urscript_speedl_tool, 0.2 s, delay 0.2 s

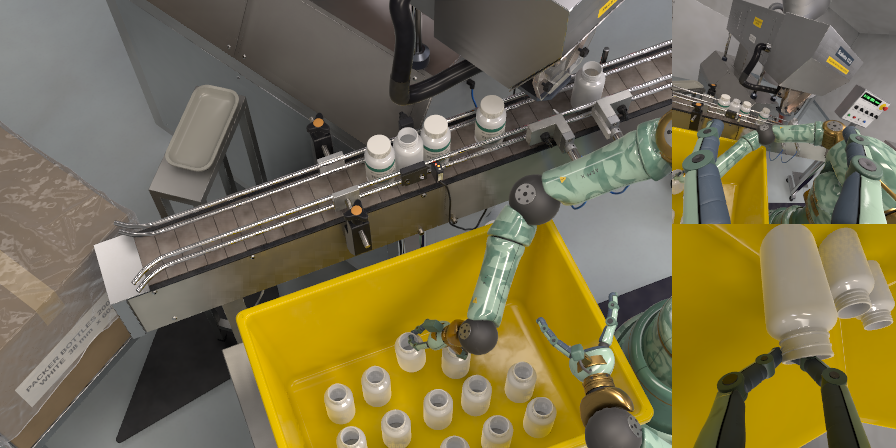R 11 1753 736, -63 70 32, -45 0 -89, 0, tips 0 -4 96, 0 5 97. L 223 1243 548, -13 7 99, 91 -40 15, 83, tips 0 50 96, 0 -49 97. Camera 2540, -7 87 49, 100 8 0

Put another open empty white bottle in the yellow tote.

speedl(in_tool([0.062, 0.000, 0.056, 0.00, 0.00, 0.00]), a=5) # right
rq_move(255) # right
set_thumb([0.000, 0.000, 0.000]) # right
set_index([0.000, 0.000, 0.000]) # right
speedl(in_tool([-0.001, 0.001, -0.002, 0.00, 0.00, 0.00]), a=5) # left
rq_move(0) # left
set_thumb([0.000, 0.000, 0.000]) # left
set_index([0.000, 0.000, 0.000]) # left
